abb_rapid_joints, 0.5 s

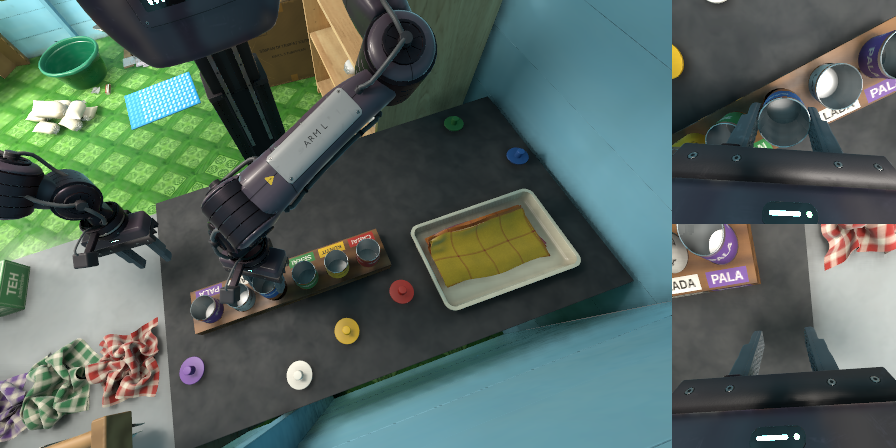R joints 31 87 -75 131 -45 -36 127, 291 -311 110, 20 -2 -98, -15 -99 -1, 47. L joints 62 1 -91 73 -68 -32 117, 439 -105 88, 16 -12 -98, -60 -80 0, 51. Torso joints 815. Base. Camera 654 14 693, -41 10 -91, 40 91 -8
T_ROB_R: MoveAbsJ [31.4,87.3,-74.7,131.1,-45.0,-36.1,126.9], vmax, fine, tool0;
T_ROB_R: g_MoveTo 46.6;
T_ROB_L: MoveAbsJ [62.2,1.4,-91.3,73.3,-67.9,-31.7,117.1], vmax, fine, tool0;
T_ROB_L: g_MoveTo 51.2;
Set_torso [815.1];
Set_base [0.0,0.0,0.0];

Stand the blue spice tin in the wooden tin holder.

T_ROB_L: MoveAbsJ [61.9,1.6,-91.5,73.3,-67.4,-31.9,116.8], vmax, fine, tool0;
T_ROB_L: g_MoveTo 41.3;
